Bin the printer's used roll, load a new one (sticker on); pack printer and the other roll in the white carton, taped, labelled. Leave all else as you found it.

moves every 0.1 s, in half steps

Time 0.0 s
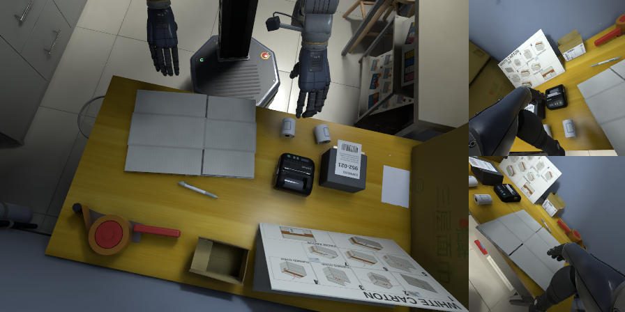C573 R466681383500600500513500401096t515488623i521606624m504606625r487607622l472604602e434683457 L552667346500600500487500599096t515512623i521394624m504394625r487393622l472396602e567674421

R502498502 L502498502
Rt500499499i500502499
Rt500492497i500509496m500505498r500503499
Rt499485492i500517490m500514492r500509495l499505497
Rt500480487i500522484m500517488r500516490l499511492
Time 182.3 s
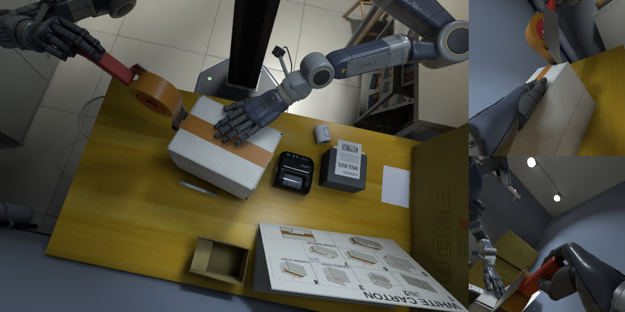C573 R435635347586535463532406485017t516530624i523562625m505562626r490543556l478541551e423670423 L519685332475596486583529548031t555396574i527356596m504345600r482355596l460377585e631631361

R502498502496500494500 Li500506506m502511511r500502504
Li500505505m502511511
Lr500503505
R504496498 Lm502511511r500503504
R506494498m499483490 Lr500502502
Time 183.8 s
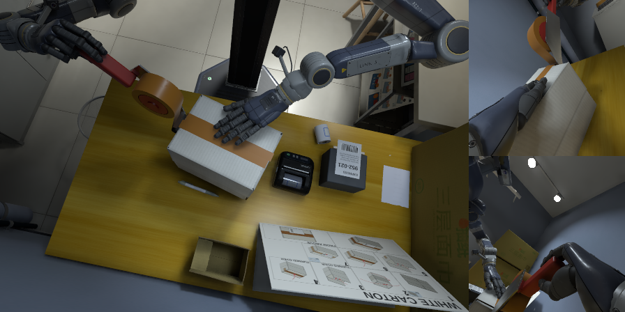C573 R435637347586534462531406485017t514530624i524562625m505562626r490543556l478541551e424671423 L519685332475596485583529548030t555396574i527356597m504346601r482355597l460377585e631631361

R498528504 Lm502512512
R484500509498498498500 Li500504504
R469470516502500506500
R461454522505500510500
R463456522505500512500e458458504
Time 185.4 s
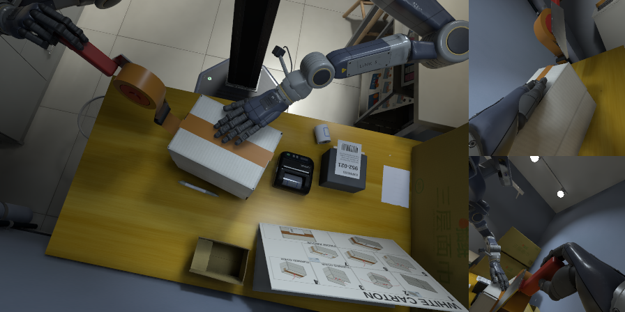C573 R426632351583543464539410482017t514530624i524562625m505562626r490543556l478541551e417664424 L519685332475596485583529548029t555396574i527357597m504347602r482355598l460377585e631631361

Li499503503
R504492494502506502500 L504508504
R507484478507518512500 L504492504
R508478467509528518500 L502476504i499502502e488438473
R508476466507530518500 L502468504i500499500r500499499e489438477
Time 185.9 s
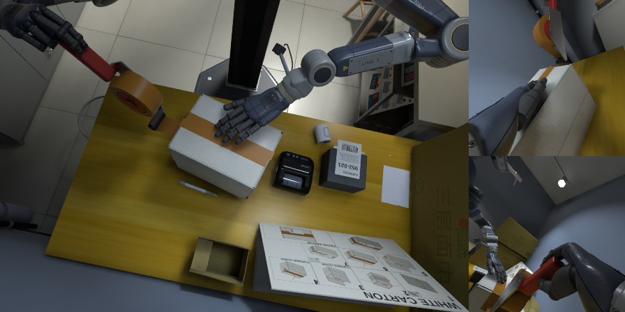C573 R427630346574552457544415472017t515530624i525561625m508562626r490543556l478541551e416662425 L519682332477596486584527548025t555396574i526360600m506352608r482356599l460377585e631625359

R510476467507530518500 L504466500510494493500i501497497m499507506
R510476467509530518500 L505468490518484495500m499500500
R510476467509530518500 L507468484522476495500i501498497m498493494
R512476465507530520500 L507470482524472495500i500498497m499491492
R512476463507530520500 L509472481526472497500m499492492
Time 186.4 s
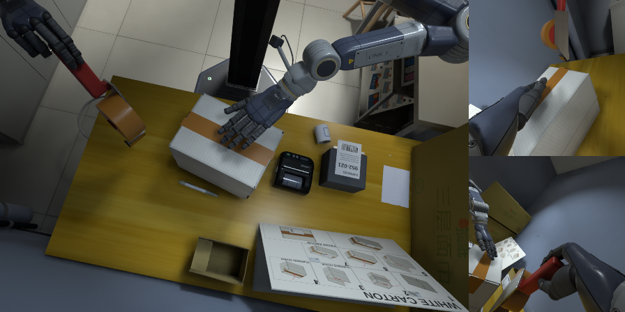C573 R428625335548569446549428452017t516530624i525561625m508562626r490543556l478541551e412658427 L521673329483598499575514564025t555396574i527359600m505353609r482355598l460377585e627614355

R510476463507530518500e476464501 L509472479526472497500m499494493
R512476463507530518500e474458499 L509472479524472497500
R512478461507530520500e475454491 L509472481524472497500
R514484457507530520500 L509472481524472497500m500499499
R514492455507530520500 L509472481524474497500
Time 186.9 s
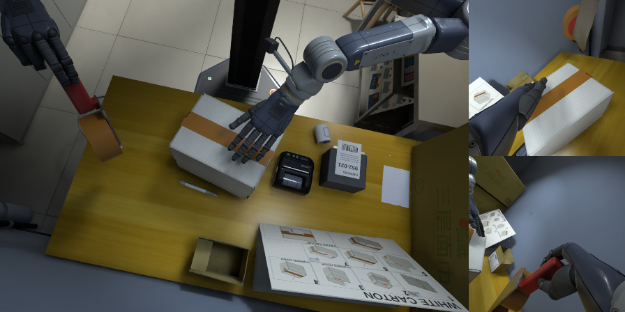C573 R430621324518581444545443432016t516530624i525562625m508562626r490543556l478541551e406646426 L523666324483597518555494583028t555396574i526359600m504347602r482355598l460377585e624606353

R513502453509528520500 L509474481524474497500e483478491
R513512451509528520500t505532487m497482489 L511474479524472495500e483476491
R513518449507530522500 L509472481524472495500e479480489
R515524445507530522500 L509474481524472497500e481482491
R515526443509530522500 L509476481524474497500
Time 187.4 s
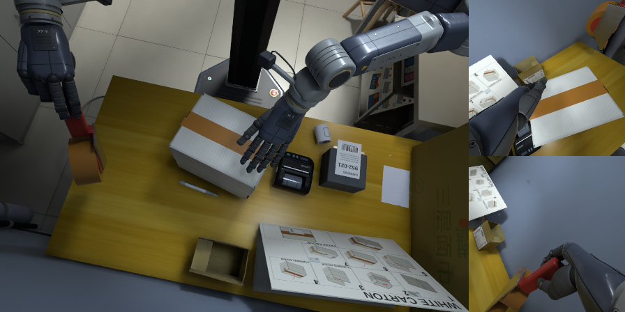C573 R432626309487586452534458416016t517530624i524562625m506561625r490543556l478541551e402633417 L525658318479591535531472591028t555396574i526359600m504346602r482355598l460377585e619600351

R515528441509530522500 L511478483524474497500
R515528439507530522500 L509482483524472497500
R513528439507530524500t501532487 L507486484524472497500
R513530441509530524500 L507490484524474497500
R513530439509530524500 L505496484524474495500
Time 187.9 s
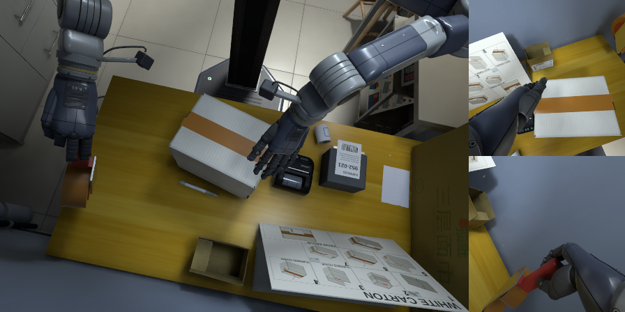C573 R434635293458585468516472405016t518530624i524562625m506561625r490543556l478541551e409624395 L526654314471582550507450586028t555396574i526359600m504346602r482355598l460377585e614599348

R513530437509530524500e559472409 L505500484522474495500
R511532437509530524500e569476410 L505504484522474497500
R507538442507526522500e572488420 L503508484522474497500
R503548444505520518500 L503512484522476497500
R497558446503512512500t500532487 L501514482522476497500
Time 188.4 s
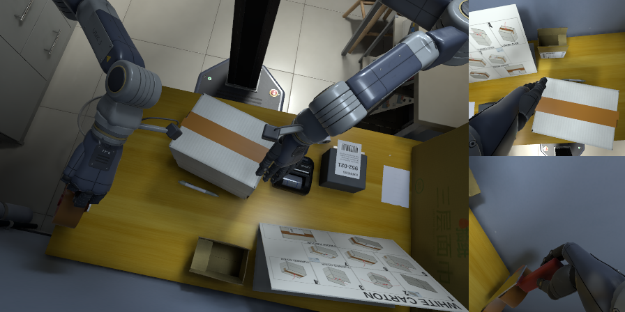C573 R436646276439578487496481402016t518530624i524562625m506561625r490543556l478541551e426620374 L527655309460571558485433572028t555396574i526359600m504346602r482355598l460377585e609600344

R491570448 L501516484522474497500e473512485
R487572455 L499516486522474497500e471508486
R488564465 L501516486522474497500e473518485
R491554474 L501516486522474497500e471518486
R495546486t499532487 L501516486522474497500e471522486
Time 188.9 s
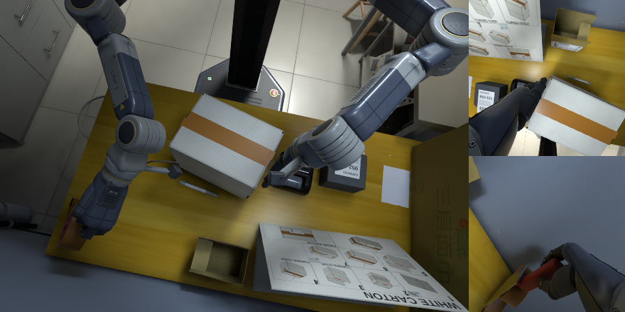C573 R434662264437577489495481402016t518530624i524562625m506561625r490543556l478541551e436627368 L526659304448560561468421552028t555396574i526359600m504346602r482355598l460377585e603604341

R498536496 L501514486522476495500e469520488
R498530502 L501516488522476497500
R510532501500500494500 L499516488522474497500
R534538500495498480500i497486495 L499516488522474497500
R550546497492498470500 L501518486522474497500
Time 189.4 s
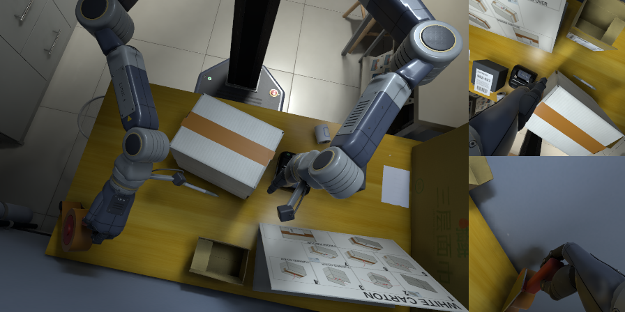C573 R436672262440579488494481402016t511530624i524560625m506563625r490543556l478541551e438632368 L526663300435549558456413525028t555396574i526359600m504346602r482355598l460377585e596609338

R550548497492498466500t509532487i497488495 L501516486524474497500
R548552497490496464500e506530504 L499516488524476495500
R542556498490496464500t514532488m499479489e504532508 L499516488522476497500
R538560498490498464500e508534508 L500512492516480497500
R534562500490498464500
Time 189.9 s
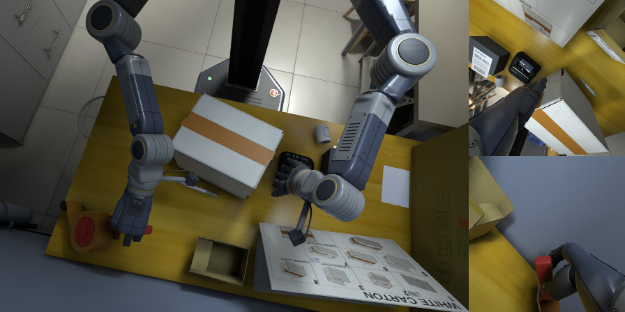C573 R451689260470594481490477403017t509530624i523561625m505563624r490543556l478541551e440640369 L525668295423539550451413493028t555396574i526359600m504346602r482355598l460377585e589615337

R532562500490496464500t513532487i498485494m500481490
R524558501490496464500 L500498504500500500500
R520558501490496466500
R516558501490498470500t511534486m501483492
R514558501493498474500
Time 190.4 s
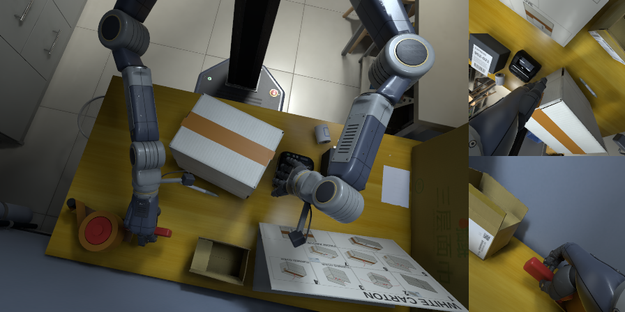C573 R459707259501596474485474405017t512530624i523561625m503561623r490543556l478541551e443650373 L525668295423539550451413491028t555396574i526359600m504346602r482355598l460377585e589616337

R512554501493498474500
R508540504493500478500
R504516504
Ri498483493
hold
